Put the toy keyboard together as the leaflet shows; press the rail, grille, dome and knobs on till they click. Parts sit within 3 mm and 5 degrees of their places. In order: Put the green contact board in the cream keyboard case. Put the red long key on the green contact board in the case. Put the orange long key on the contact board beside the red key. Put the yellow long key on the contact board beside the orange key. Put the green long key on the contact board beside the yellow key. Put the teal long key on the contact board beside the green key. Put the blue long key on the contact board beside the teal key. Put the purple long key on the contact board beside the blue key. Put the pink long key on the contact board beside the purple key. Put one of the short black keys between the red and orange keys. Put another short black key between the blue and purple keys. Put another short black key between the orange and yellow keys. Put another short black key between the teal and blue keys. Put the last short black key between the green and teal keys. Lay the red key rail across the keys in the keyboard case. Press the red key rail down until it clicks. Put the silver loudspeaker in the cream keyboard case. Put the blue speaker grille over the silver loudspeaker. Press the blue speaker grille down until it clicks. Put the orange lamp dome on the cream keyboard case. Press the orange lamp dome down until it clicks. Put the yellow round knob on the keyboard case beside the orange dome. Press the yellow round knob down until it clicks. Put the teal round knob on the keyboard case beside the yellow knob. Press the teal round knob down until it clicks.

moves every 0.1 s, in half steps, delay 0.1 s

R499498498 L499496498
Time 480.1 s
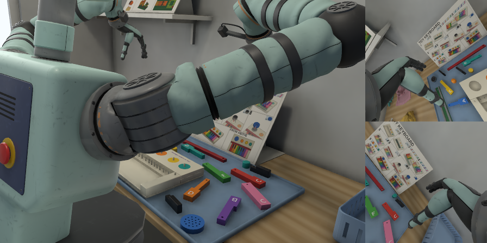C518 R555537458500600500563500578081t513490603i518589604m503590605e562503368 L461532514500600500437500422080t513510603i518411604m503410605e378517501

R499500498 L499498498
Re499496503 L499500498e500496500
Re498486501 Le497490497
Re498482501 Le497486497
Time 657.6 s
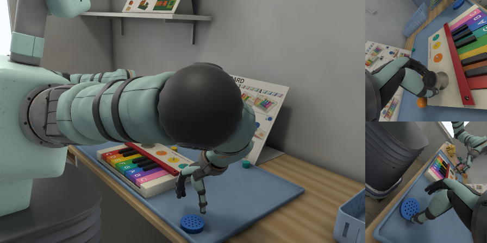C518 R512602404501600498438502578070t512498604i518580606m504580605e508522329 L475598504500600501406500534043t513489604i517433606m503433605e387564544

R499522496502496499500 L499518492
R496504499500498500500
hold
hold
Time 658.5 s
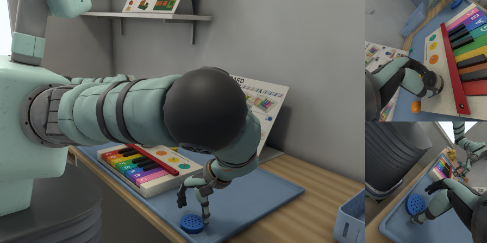C518 R513606403500600500435500576070t512498604i518580606m504580605e509523330 L475601502500600500406500534043t513489604i517433606m503433605e388567543

hold
R498498501
hold
hold
L496500499497500499500
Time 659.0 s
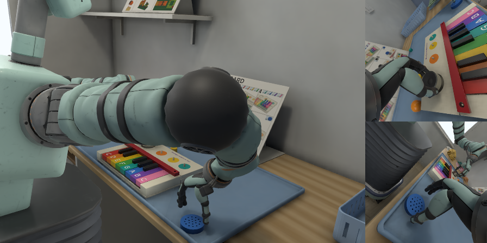C518 R513606404500600500435500576070t512498604i518580606m504580605e509523330 L475601503500600500406500534043t513489604i517433606m503433605e388567543

L495502498
L495504498497500499500t500483497i500511498m501506499
L497504499
L498504501
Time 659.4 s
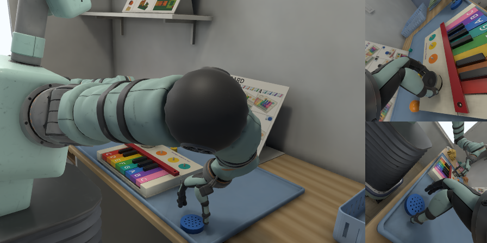C518 R513606404500600500435500576070t512498604i518580606m504580605e509523330 L475602502500600498406501534043t513489604i517433606m503433605e387568542

L497504499
L497502499
hold
hold
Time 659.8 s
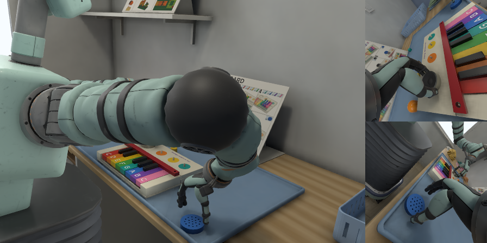C518 R513606404500600500435500576070t512498604i518580606m504580605e509523330 L475604502501600498406501534043t512489604i518433605m504432605e387569542

R496512499 L498500501
R495526498 L498502501
R497530499 L497504499502500499500
R497524499 L499504498
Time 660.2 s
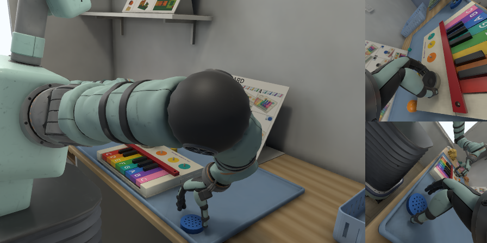C518 R512609404500600500435500576070t512498604i518580606m504580605e510524331 L475604503501600498406501534043t512489604i518433605m504432605e387570542

R497512499
hold
hold
Rt500503500i500498500m500497500 Lt502487498i499508499m500505499
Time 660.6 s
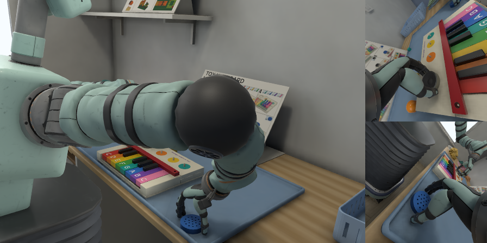C518 R512613403500600500435500576070t512498604i518580606m504580605e512525332 L475605502501600499406501534043t512489604i518434605m504433605e387570542

Rt500505500i500496500m500495500 Lt501496500i500503500m500502500
Rt500505500 Lt500501500i500499500m500499500
Rt500505500i500496500m500495500 Lt500501500i500499500m500498500
Rt500505500i500496500m500495500 Lt500502500i500498500m500498500
Rt500505500i500496500m500495500 Lt500502500i500498500m500498500
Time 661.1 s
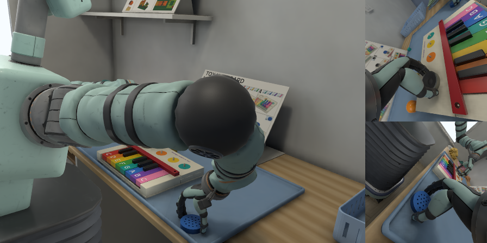C518 R512613403500600500435500576061t513502604i518577606m504576605e512525332 L475605502501600499406501534046t512490604i518432605m503432606e387570542

Rt500505500i500496500m500495500 Lt500506500i500494500m500495500
Rt500499500i500496500m499500500 Li500495500m500496500
Rt500501500i500500499m500499500 Lt500506500
Rt500508500i500497500m500498500 Lt501502500i500499500m500498500
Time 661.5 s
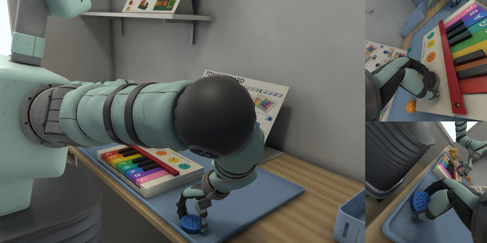C518 R512613403500600500435500576054t513505604i518572605m504572605e512525332 L475605502501600499406501534054t512494604i518427605m503428605e387570542

Rt501516499i500494500m500495499 Lt501500500
Rt501519499i500490500m500494499 L498498501t501498500
R498494501t501517499
R498474501t501517498i499488499m500492499 L497490499m500499500
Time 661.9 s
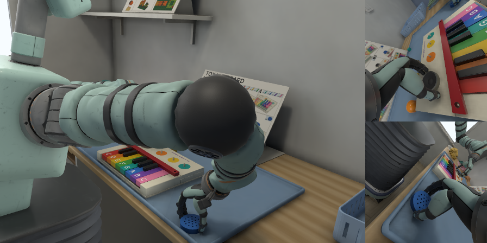C518 R512613403500600500435500576052t513508605i518572605m503572605e512525332 L475605502501600499406501534057t513496604i518426605m503426605e387570542

R497452503 L497480499t500499500
R489434518 L497466499
R482430540t500517498 L497452503m500501500
R473454568 L495440523
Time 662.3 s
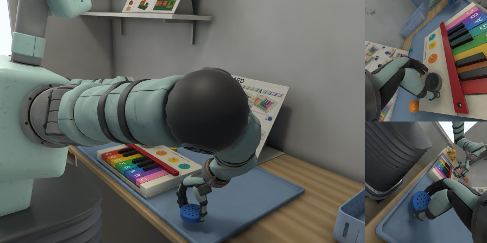C518 R512606404500600500435500576051t513507605i517572605m503571605e509523330 L475603502501600499406501534056t513495604i518426605m503426605e387568543

R464482593 L493438547501500502500t500497500i500502500m500503500
R459496603e566516581 L490462575t500495500i500504500m500505500
R457498603e563514597 L486488596t500495500i500504500m500505500
R457496603e555510606 L484500601t500496500i500505500m500504500
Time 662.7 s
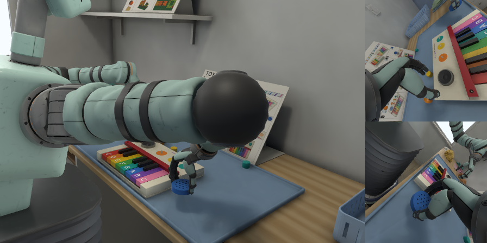C518 R505598424500600499435500576051t513507605i517572605m503571605e519525341 L474591512500600499406500534052t513493604i518428605m503428605e384559545

R457496603 L484500594502500499500t500496500i500502500m500501500
R459498603 L487498574t500499500i500502500m500501500
R459498603 L491500549t500496500i500503500m500502500
R459498603 L495498523t499500500i500501500m500501500
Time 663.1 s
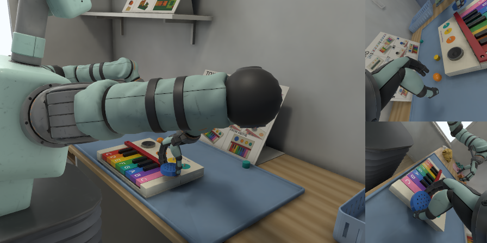C518 R496598447500600499435501576051t513507605i517572605m503571605e529527365 L471591532500600499406501534045t513489604i518432605m503431605e378558545

R458498601
R458498601e493498616 L499496498t500501500
R459498603e484500615 Lt500501500
R457498603
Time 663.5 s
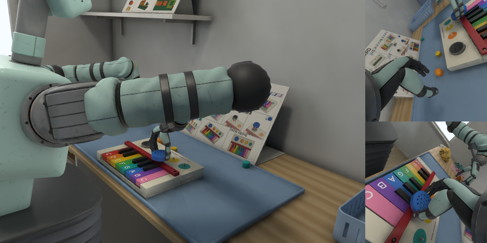C518 R488598469500600499435500576051t513507605i517572605m503571605e531527391 L471591536500600500406500534043t512488604i518433605m503433605e377558545

R458500601
R462498600
R465500590
R473504568
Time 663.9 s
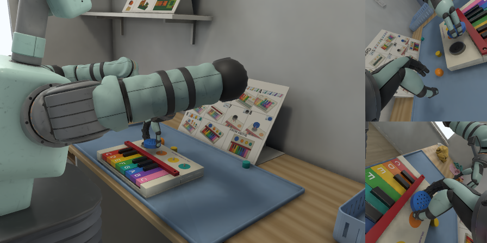C518 R479598492500600499435501576051t513507605i517572605m503571605e525530413 L471591536500600500406500534043t513489604i518433605m503433605e377558545

R483510544
R492508520
hold
hold
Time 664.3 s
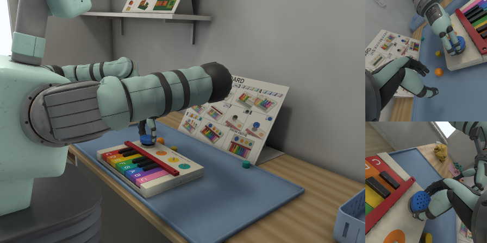C518 R475600503500600499435500576051t513507605i517572605m503571605e520533423 L470591536500600500406500534043t513489604i518433605m503433605e377558545

hold
hold
hold
R501498496 L501496496
hold
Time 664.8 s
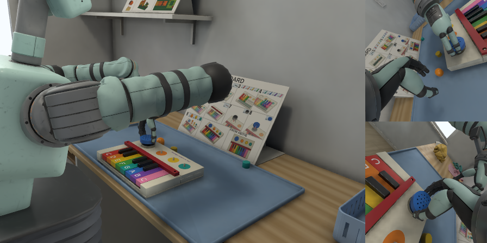C518 R475600503500600500435500576051t513507605i517572605m503571605e520533423 L471591536500600500406500534043t513489604i518433605m503433605e377558545

hold
R501496496t499518498m501493499
hold
hold
R499500496498500501500
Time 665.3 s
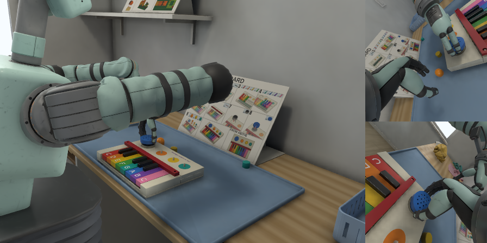C518 R475600503500600500435500576051t512507604i517572605m503571605e520533423 L471591536500600500406500534043t513489604i518433605m503433605e377558545

R499504496
R499506496
R499506496e496502506
R499508498e496502506
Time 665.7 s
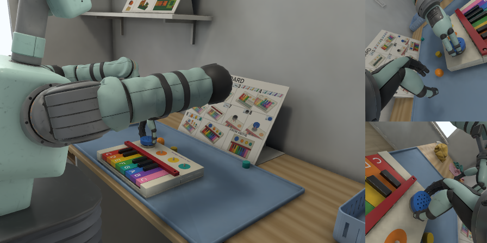C518 R475601503499600499435500576051t511508604i517572605m503572605e520534423 L471591536500600500406500534043t513489604i518433605m503433605e377558545

R499506498e498510505
R499504496t502517498 L499498496
hold
hold
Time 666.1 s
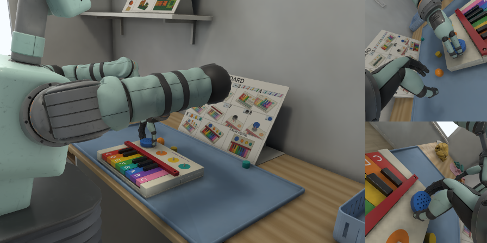C518 R475603503499600499435500576051t511508604i517571605m503572605e519534424 L471591536500600500406500534043t513489604i518433605m503433605e377558545

hold
R499498498499500498500
R499500498497500499500t501513499i500492500m501495499
Rt500504500i500497500m500498500
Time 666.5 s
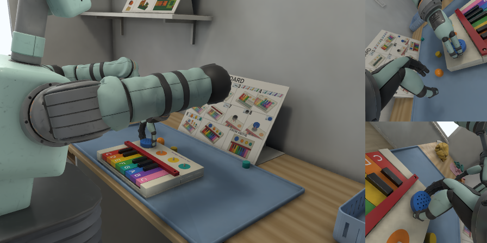C518 R475603503500600499435501576052t512507604i517571605m503571605e519534424 L471591535500600500406500534043t513489604i518433605m503433605e377558545

Rt500499500i500501500m500501500
Rt500499500i500501500m500501500
Rt500499500i500502500m500502500
Rt500498500i500502500m500503500
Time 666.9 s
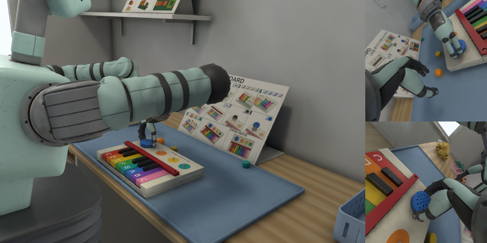C518 R475604503500600498435502576054t512506604i518572605m503572605e519534424 L471591536500600500406500534043t513489604i518433605m503433605e377558545

Rt500495500i500505500m500505500
Rm500504500
Rt500497500i500503500
hold
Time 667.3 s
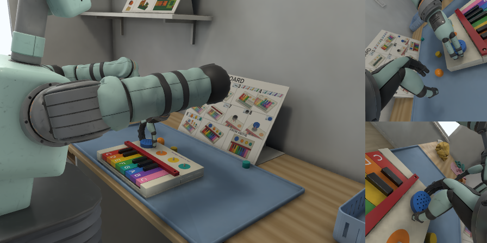C518 R475604503500600498435502576063t512502605i518577605m503577605e519534424 L471591535500600500406500534043t513489604i518433605m503433605e377558545

hold
R499488496t501500500
R501480496t501503500i500497500m500497500
R501480497502500499500t501508500i500491500m500492500
R499486498504500499500t500512500i500488500m500488500
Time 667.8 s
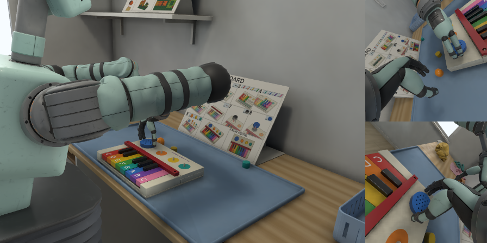C518 R475602502500600498435502576064t513501604i518577605m503577605e519533424 L471591536500600500406500534043t513489604i518433605m503433605e377558545

R499492498t500512500i500488500m500488500
Rt500511500i500493500m500490500
Rt500503500i500495500
R499496496t500503500i500496500
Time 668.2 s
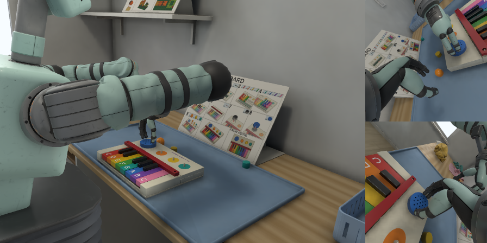C518 R475601503501600499435501576038t513514605i518564605m503564606e519532423 L471591535500600500406500534043t513489604i518433605m503433605e377558545

Rt500499500i500499500
Rt500505499i500497499m500498499
Rt500501500i500499500m500499500
R499498498t500504500i500497500m500498500
R499504498t500509498i500494499m500497499
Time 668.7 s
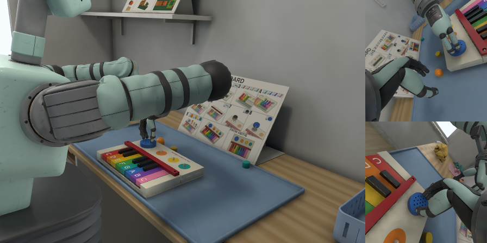C518 R475600503500600499435501576030t513517604i518560605m503560605e519532423 L471591535500600500406500534043t513489604i518433605m503433605e377558545

R499512496t500501500i500501500m500501500
R499514496i500502500
R501516496t500495501i500504501
R501522496500500500500i500505501
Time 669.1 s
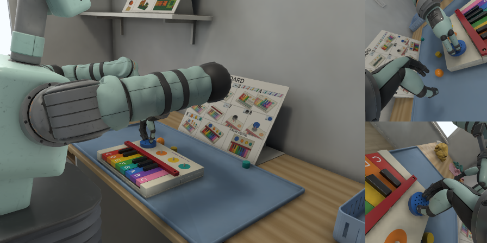C518 R475602503500600500435500576023t513522604i518557604m503558604e519533424 L470591535500600500406500534043t513489604i518433605m503433605e377558545

R501528497t500494501m500503501
R501528497t500493502i500507502m500504502
R501526497t500490502i500510502m500507502
R501516497t500484502i500517502m501513502
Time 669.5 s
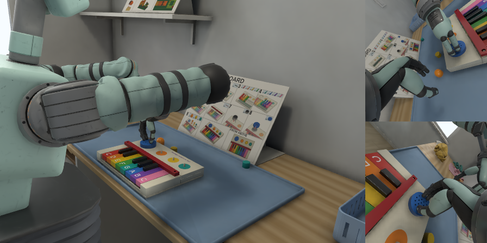C518 R475602503500600500436500576023t513522603i518557604m503558604e519534424 L470591535500600500406500534043t513489604i518433605m503433605e377558545

R501506496t500481501i500519501m501515501
R501496496t500480500i500520500m501515501
R501488497t500484499i501517499
Rt500501500i500504500 L499494496
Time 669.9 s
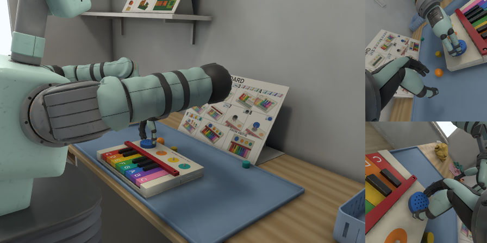C518 R475602503500600499435500576055t513505605i517573605m504572605e520534423 L471592536500600500406500534043t513489604i518433605m503433605e377558545

R496492495t500507500i500494500m499496500
Rt500509500i500491500m499493499
Ri500493500m499493500
hold
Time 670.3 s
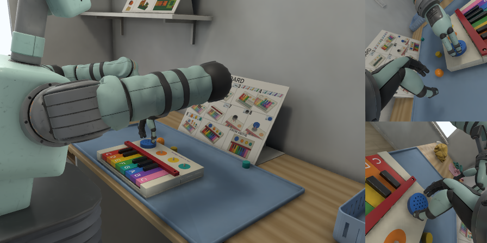C518 R475600503500600500435501576050t513508604i518571605m504571605e520533423 L471591535500600500406500534043t513489604i518433605m503433605e377558545

R503496497t500502500i500497500m500498500
R523496492500504500500t500504500i500495500m500495500
R547496488500508500500t500504500i500495500m500495500 L501498496
R570496482500514500500t500504500i500496500 L511502490
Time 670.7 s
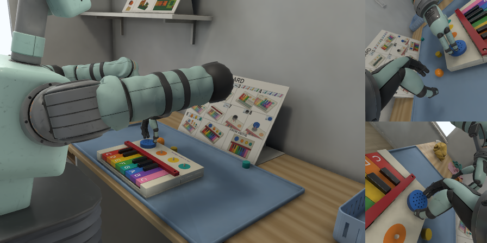C518 R479600502500600499437501578041t513512604i518566605m503566605e520533422 L471591536500600500406500534043t513489604i518433605m503433605e377558545

R588496479500516500500t500502500i500499500m500499500e525504456 L524510483
R600496479502518499500t500507499i500495499m500498499e524506454 L540520476
R604496477500518500500t500500501i500499500m500499500e522512454 L551530470
R602494478500518500500t500506499i500496499m500497499e517514458 L549540471
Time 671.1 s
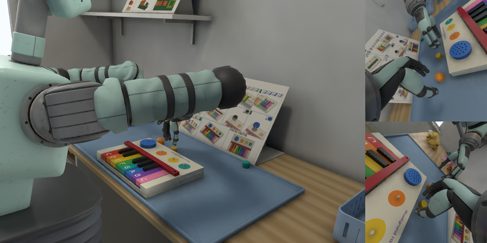C518 R498600498500600500447500585032t513517604i518561605m503563605e526534412 L477595532500600500406500534043t513489604i518433605m503433605e383560545

R602494478500518500500t500498500i500501500m500500501e515514463 L537546477
R602496476500518500500t500499500m500501500e512514466 L518540485
R602496478499520498500i500502501 L504530492
R603494480501520497500 L499512498
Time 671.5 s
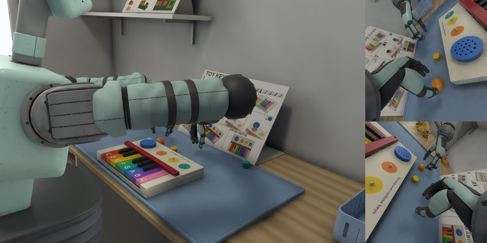C518 R522599493499600500459500591032t513517604i518561605m503562605e529536403 L484605528500600500406500534043t513489604i518433605m503433605e390567543

R602496478500518500500
R602494478500518500500
R600498477499518498500
R596506478499518498500
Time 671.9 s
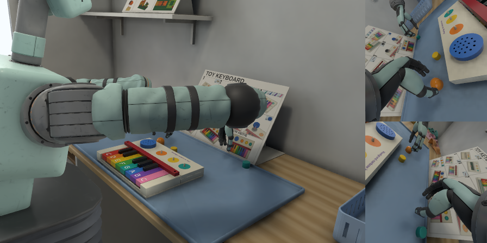C518 R542599489499600500471500596034t513516604i518562605m503563605e531540399 L484606528500600500406500534043t513489604i518433605m503433605e390568542

R585514482501516497500
R551528489501510497500e493526522
R518534496e494522519
R501520497
